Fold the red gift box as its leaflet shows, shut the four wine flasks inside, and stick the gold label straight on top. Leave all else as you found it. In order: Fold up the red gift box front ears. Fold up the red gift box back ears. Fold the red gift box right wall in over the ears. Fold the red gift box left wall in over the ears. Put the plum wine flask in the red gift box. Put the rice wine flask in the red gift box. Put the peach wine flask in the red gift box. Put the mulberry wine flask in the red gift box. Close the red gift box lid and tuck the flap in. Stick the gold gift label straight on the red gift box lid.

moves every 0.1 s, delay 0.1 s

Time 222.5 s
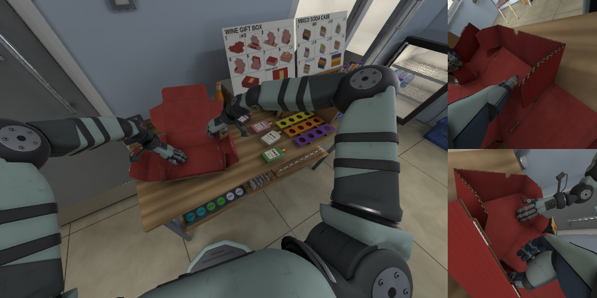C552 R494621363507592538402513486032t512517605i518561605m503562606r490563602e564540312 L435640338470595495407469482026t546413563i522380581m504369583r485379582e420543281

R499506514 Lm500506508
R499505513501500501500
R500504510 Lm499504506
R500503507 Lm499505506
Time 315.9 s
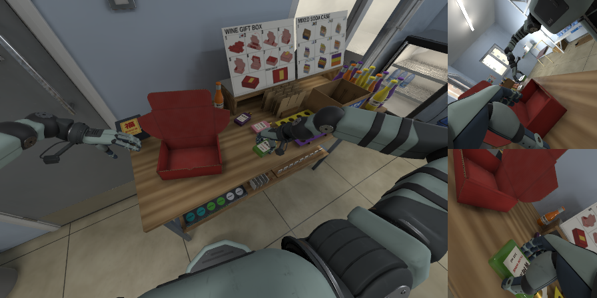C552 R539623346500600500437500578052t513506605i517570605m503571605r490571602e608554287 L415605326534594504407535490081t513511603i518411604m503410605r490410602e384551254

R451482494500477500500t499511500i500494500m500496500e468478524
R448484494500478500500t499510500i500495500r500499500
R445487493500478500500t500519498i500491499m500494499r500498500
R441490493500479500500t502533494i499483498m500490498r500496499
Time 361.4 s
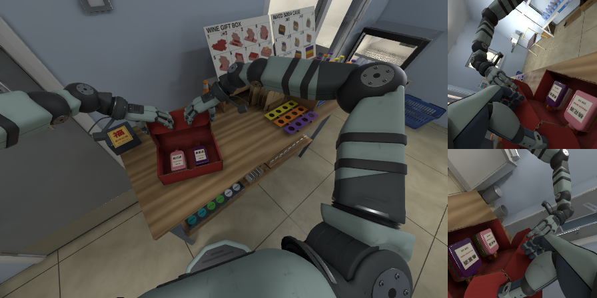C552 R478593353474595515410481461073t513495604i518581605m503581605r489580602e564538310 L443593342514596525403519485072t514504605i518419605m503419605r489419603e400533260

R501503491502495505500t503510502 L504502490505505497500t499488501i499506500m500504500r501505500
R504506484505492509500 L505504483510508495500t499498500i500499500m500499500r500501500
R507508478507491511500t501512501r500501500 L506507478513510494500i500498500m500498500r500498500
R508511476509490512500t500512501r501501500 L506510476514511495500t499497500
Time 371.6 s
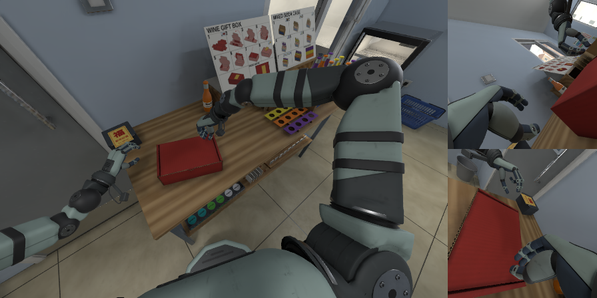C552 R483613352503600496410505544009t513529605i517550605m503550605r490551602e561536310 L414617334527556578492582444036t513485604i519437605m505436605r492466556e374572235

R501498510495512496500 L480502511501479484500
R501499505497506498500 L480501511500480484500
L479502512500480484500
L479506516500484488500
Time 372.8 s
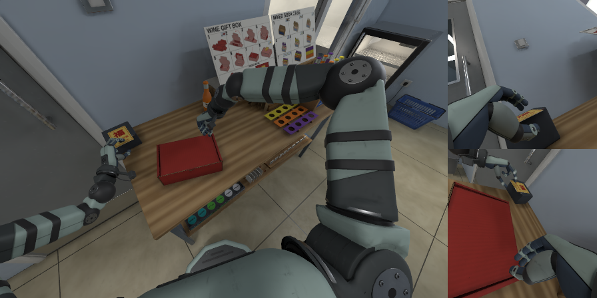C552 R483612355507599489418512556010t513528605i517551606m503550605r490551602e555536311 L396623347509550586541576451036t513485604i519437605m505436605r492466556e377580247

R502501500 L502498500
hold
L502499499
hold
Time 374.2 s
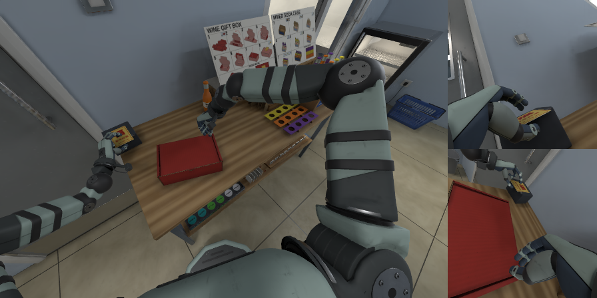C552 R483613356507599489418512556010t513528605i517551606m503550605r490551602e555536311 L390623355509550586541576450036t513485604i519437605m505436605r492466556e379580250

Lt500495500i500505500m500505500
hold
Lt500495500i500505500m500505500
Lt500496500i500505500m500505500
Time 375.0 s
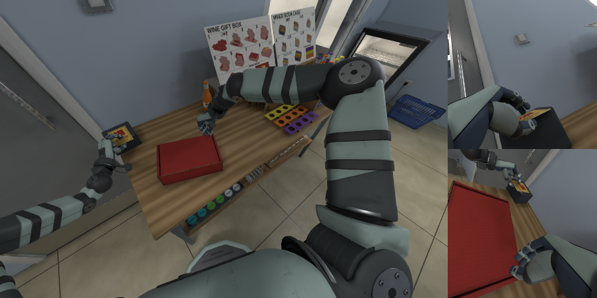C552 R483613356507599489418512556010t513528605i517551606m503550605r490551602e555536311 L390623355509550586541576450017t513477605i519447605m505447605r492466556e379580250

Lt500496500i500505500m500505500
Lt500495500i500505500m500505500
Lt500495500i500505500m500505500
Lt500495500i500506500m500505500
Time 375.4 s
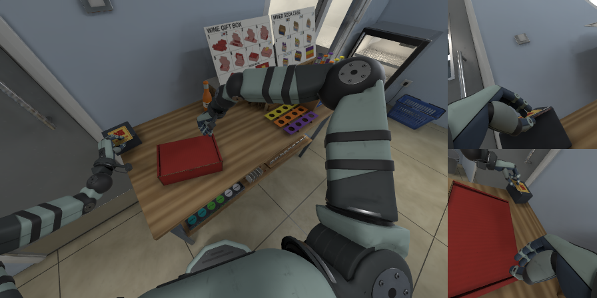C552 R483613356507599489418512556010t513528605i517551606m503550605r490551602e555536311 L390623355509550586541576450006t513472605i520453606m505453605r492466556e379580250

Lt500495500m500505500
Lt500498499i500502499m500502499
Lt501494497i499502498m500504497r500500499
Lt501490496i499503498m499505496r500500497
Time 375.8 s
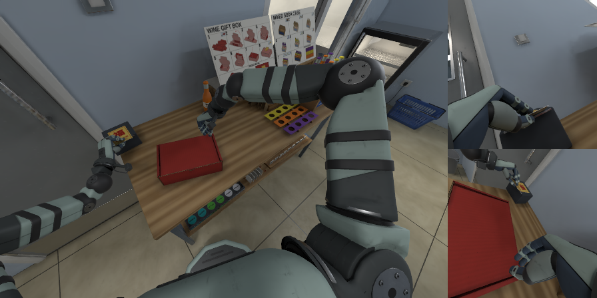C552 R483613356507599489418512556010t513528605i517551606m503550605r490551602e555536311 L390623355509550586541577451000t513469605i519458605m505454606r492466556e379580250

Lt501488496i500502498m499506497
hold
Lr500500498
Li499501499m500506497r500500498
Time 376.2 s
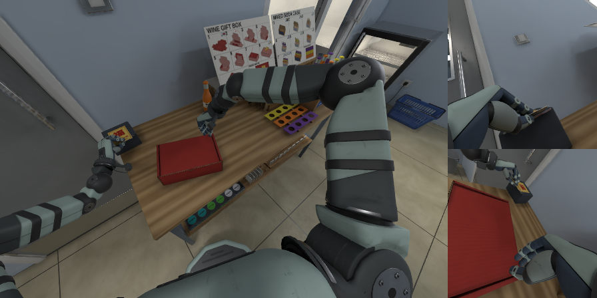C552 R483613356507599489418512556010t513528605i517551606m503550605r490551602e555536311 L390623355509550586541577451000t512468604i519460605m505455605r492466553e379580250

Lt502490497i499501499r500500498
Li499501499r500500498
L501499499i500501499r500500498
L500494499
L500487500i500501499r500499498
L500476500
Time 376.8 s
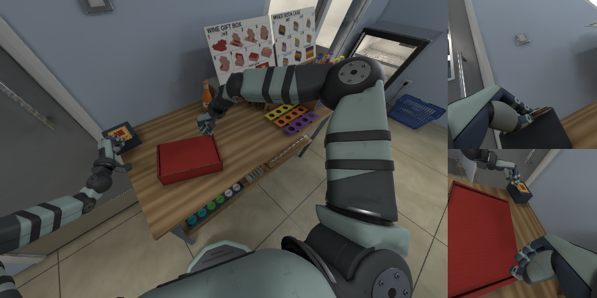C552 R483613356507599489418512556010t513528605i517551606m503550605r490551602e555536311 L390623355509550586541577451000t513468604i519459605m505455605r492466550e379580250

L500465500t501492497i500501499m500502499r500499498
L499458501t501493497i500500499r500499499
L499457501t501494498i500500499m500501499
L500466501i500500499
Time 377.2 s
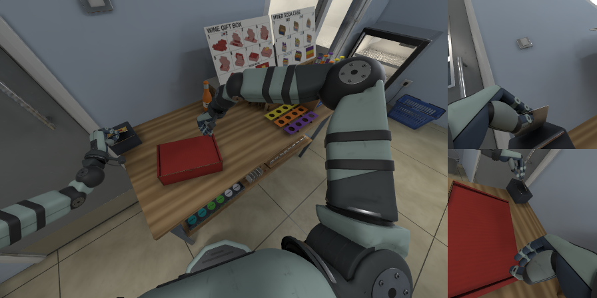C552 R483613356507599489418512556010t513528605i517551606m503550605r490551602e555536311 L390610356509550586541577451000t513467604i519460605m505457604r492465547e377573246

L500477500i500500499
L500488500
hold
hold
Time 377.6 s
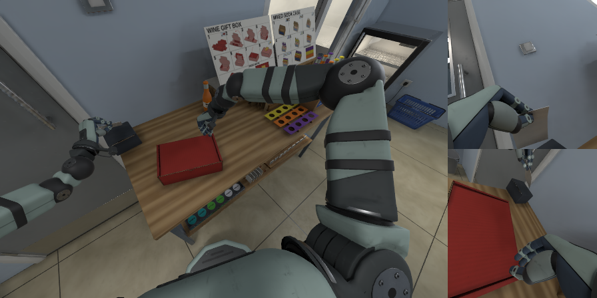C552 R483613356507599489418512556010t513528605i517551606m503550605r490551602e555536311 L389600356509551586541577450000t513468604i519460605m506456604r492464547e376568242

hold
L507499498500501499500
L515499498
L527499497500503499500
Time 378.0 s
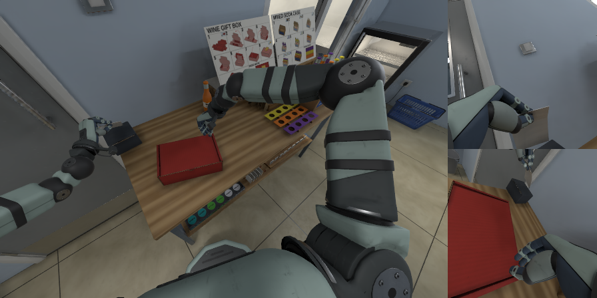C552 R483613356507599489418512556010t513528605i517551606m503550605r490551602e555536311 L389600356510550586541576450000t513468604i519460605m506456604r492464547e376568242

L539499496500505498500e502503507
L549500494500506497500
L555500494500507497500
L558499494500507497500
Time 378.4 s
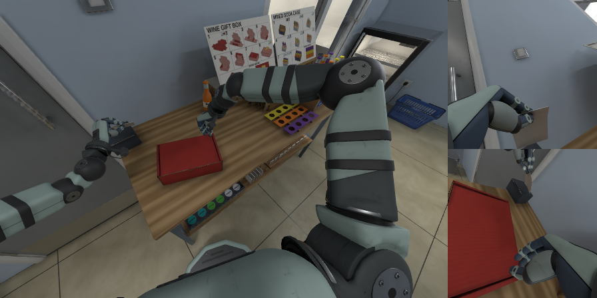C552 R483613356507599489418512556010t513528605i517551606m503550605r490551602e555536311 L405599354517550585541575448000t513468604i519460605m506456604r492464547e377568244

L558499494499507496500
L558499494499507496500
L558499494500507497500
L558500493500508497500e516507528
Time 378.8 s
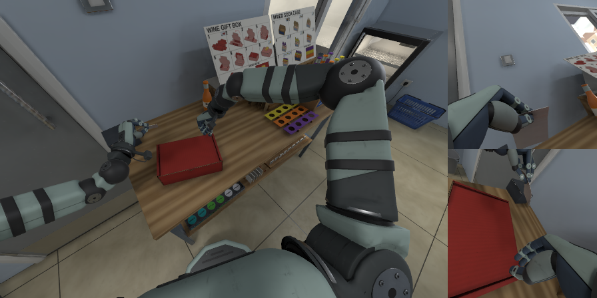C552 R483612356507599489418512556010t513528605i517551606m503550605r490551602e555536311 L429599352528550582539572443000t513468604i519460605m506456604r492464547e380568253

L557500493499508497500e518507527
L555500494499507496500e521506529
L552500494500506497500e523507530
L540499495500505498500e519506521
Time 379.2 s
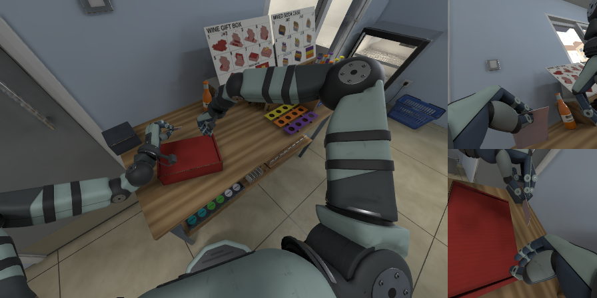C552 R483613356507599489418512556010t513528605i517551606m503550605r490551602e555536311 L452600349539549578536570438000t513468604i519460605m506456604r492464547e388570265

L526499496500503498500
L512499498
hold
hold
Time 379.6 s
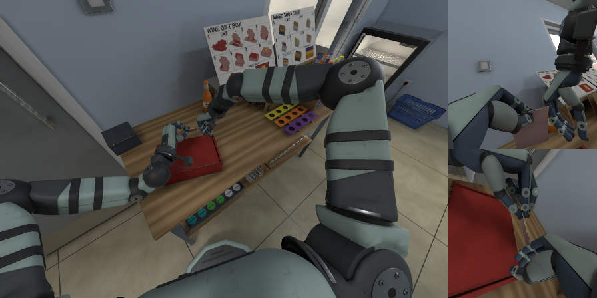C552 R483613356507599489418512556010t513528605i517551606m503550605r490551602e555536311 L464599348544548576535569436000t513468604i519460605m506456604r492464547e394573272

hold
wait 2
L500500498
hold
L500500498
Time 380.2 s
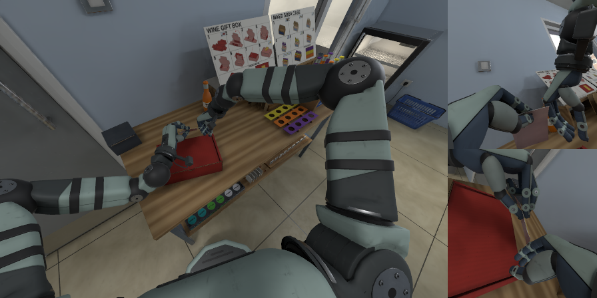C552 R483613356507599489418512556010t513528605i517551606m503550605r490551602e555536311 L464599348544548576535569436000t513467604i519459605m506456604r492464547e394573272

Li500500499m499501500
hold
L501500498
L501501495
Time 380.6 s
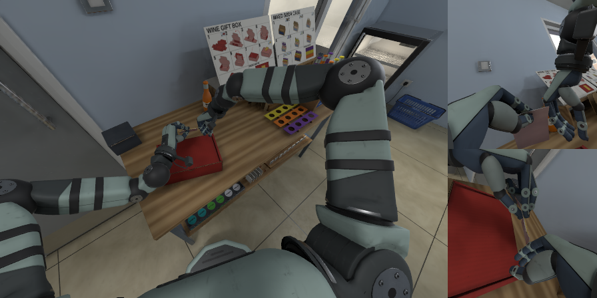C552 R483613356507599489418512556010t513528605i517551606m503550605r490551602e555536311 L464600348544548576535569436000t513467604i519460605m505456605r492464547e394573272

L502503491
L505507486
L507510481
L507513480e506528504
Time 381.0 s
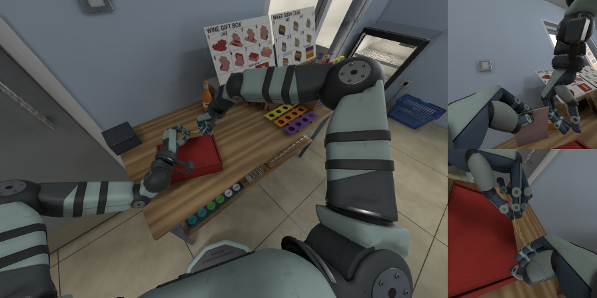C552 R483613356507599489418512556010t513528605i517551606m503550605r490551602e555536311 L466602344544548576535569436000t512467604i519460605m505456605r492464547e395575273

L505514481e502534498
L504515483e501538494
L504515485e501536492
L504517487e503534491
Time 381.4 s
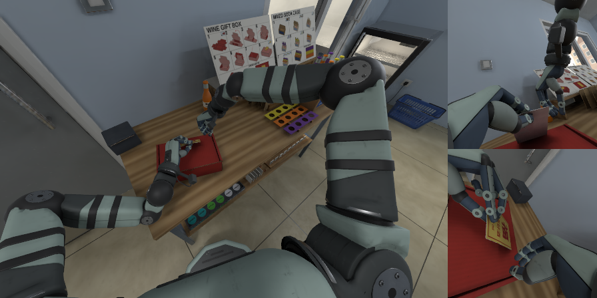C552 R483612356507599489418512556010t513528605i517551606m503550605r490551602e555536311 L467607336544548576535568436000t512467604i519460605m505456605r492464547e396588272

L504518488e502532489
L503518490e501529487
L502518491e501525487
L502514494e501518490
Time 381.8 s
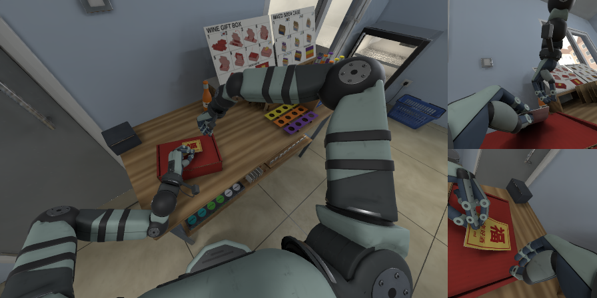C552 R483613356507599489418512556010t513528605i517551606m503550605r490551602e555536311 L468614333544548576535569436000t512467604i519460605m505456605r492464547e397602268

L502510496e500512493
Le500505496
hold
hold
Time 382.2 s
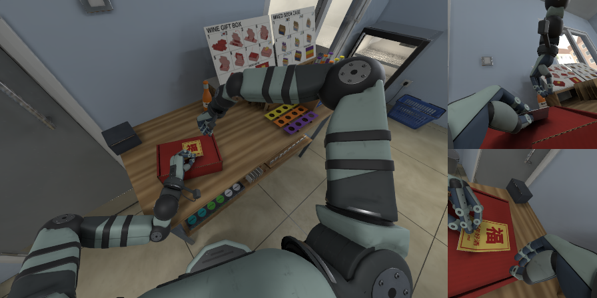C552 R483613356507599489418512556010t513528605i517551606m503550605r490551602e555536311 L469619331544548576535569436000t512467604i519460605m505456605r492464547e397608265

hold
hold
hold
hold
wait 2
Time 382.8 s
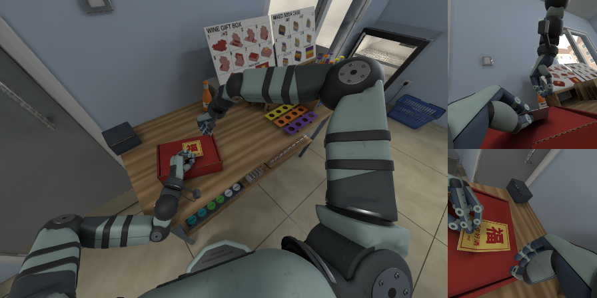C552 R483613356507599489418512556010t513528605i517551606m503550605r490551602e555536311 L469619331544548576535569436000t512467604i519460605m505456605r492464547e397608264

R492501496
R483504494500501500500
R473509491
R470515490 Lt501494498i500500499
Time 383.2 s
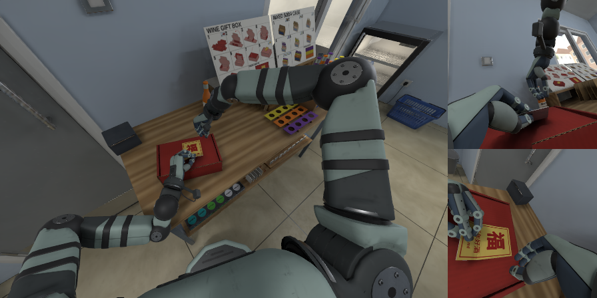C552 R478614354507599489418512556010t513528605i517551606m503550605r490551602e552537311 L469619331544548576535569436000t512467604i519459605m505456605r492464547e397608265

R478517492 Li500500499
R490516496 Li500500499
R498513499 L502499499500500501500i500500499
R500510499
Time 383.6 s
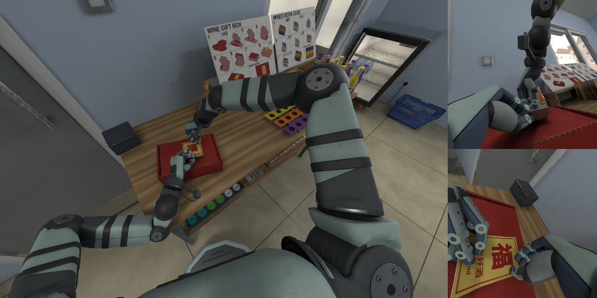C552 R471620352507599489418512557010t513528605i517551606m503550605r490551602e544540313 L469619331544548576535569436000t512467604i519459605m505456605r492464547e398608265

R498505499
R494504497m500502501
R488504495
R483503493i501504501
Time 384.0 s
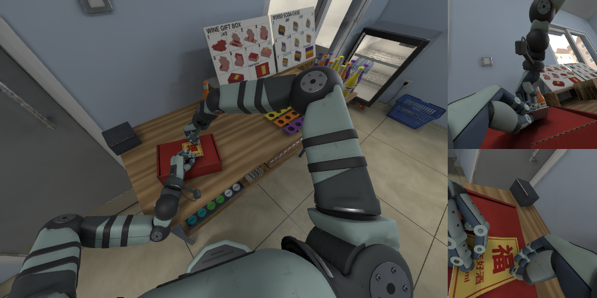C552 R468622352507599489418511557008t513528605i517547604m503548604r490551602e542541314 L469619331543548576535569436000t512467604i519460605m505456605r492464547e397608265

R484503491m500505502
R489503489i501506501
R500503486m501506502
R509503484i500506502
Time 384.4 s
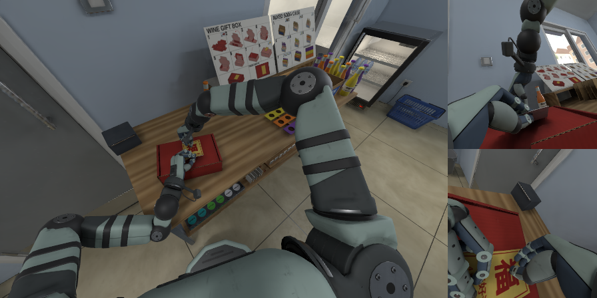C552 R463622350507599489419511557008t513528605i518548604m503548604r490551602e537541313 L469619331544548576535569436000t512467604i519460605m505456605r492464547e398608265

R512504485
R510505488m500503502
R507505492i500499500
Rm500500501
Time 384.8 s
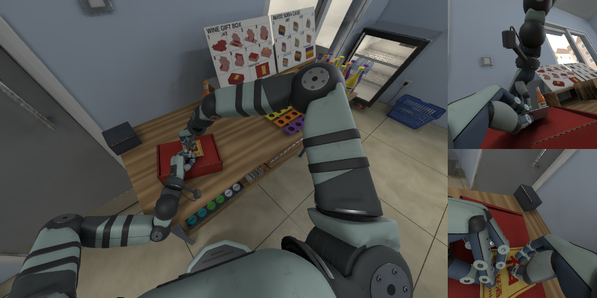C552 R465622345506599490418510557014t513528605i518555606m504553606r490551602e541539313 L469619331544548576535569436000t512467604i519460605m505456605r492464547e398608265

Ri500497500m499500501
Ri500497500m499499501
Ri500497499 Lt500495499m500501500
R503506498m500499501e500507503 L500499500t500498500
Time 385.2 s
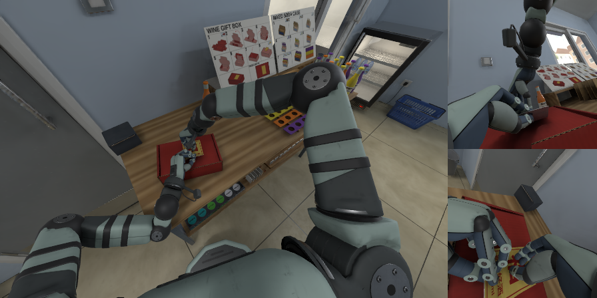C552 R466622345506599490418511557012t513528605i518553606m503552606r490551602e542539313 L469619331544548576535569436000t512467604i519459605m505456605r492464547e398608265

Ri500497499 Lt500501500m500499500e497502496
R504506498i500499500m500500501 L500498501i500499501
Ri500501500m500501501 L500497501i500498501m500498500e497503494
Ri500501500 L500498501t500500499i500497501m500498500e497504494
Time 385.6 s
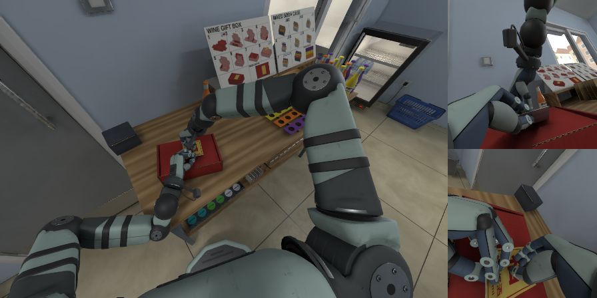C552 R466622345506599490418511557010t513528605i518550605m503550605r490551602e542540313 L469618332544548576535569436000t512469604i519459605m505455605r492464547e397609264

L500498500t500503500i500496501m500496500e497504495
L499498500t500508500i500492500m500493500r500501502e498503496
L500498500t500511500i500490500m500491500r500501504e498503495
Rm500502501 L501498498t500511499i501488500r500502505e499504495
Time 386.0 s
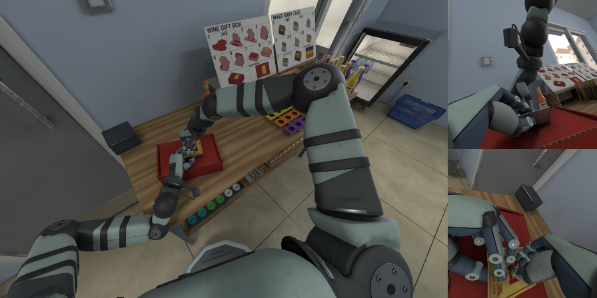C552 R466622345506599490418511556010t513528605i518550605m503550605r490551602e542540313 L468617332543548576535569436010t513474604i519454606m505450605r492465548e396610262

L502499495t500509499i501492499r500501505e500507494
L503499492t501505500r500501504e502510493
Rm500503502 L504498488r500500503e503511492
Ri500502501 L505498486m501500500e504512492
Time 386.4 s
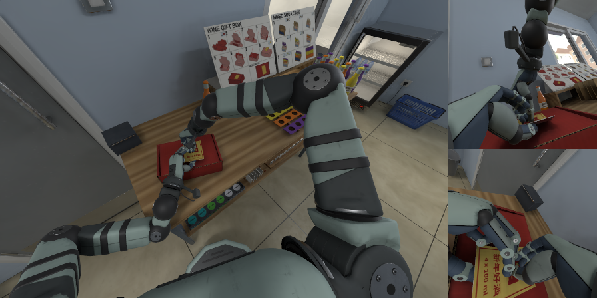C552 R466622344506599489418511556009t513528605i518549605m503549604r490551602e542540313 L469618331543548576535569437026t510483604i520445605m505444605r492466554e396613259

Ri500503501 L505498486t504500500e503512491
Rm500505502 L500496487t503497500e499510488
Rm500505502 L494494489t500495500e494507484
Ri500504501m500506503 L487491490t499494500e489501481
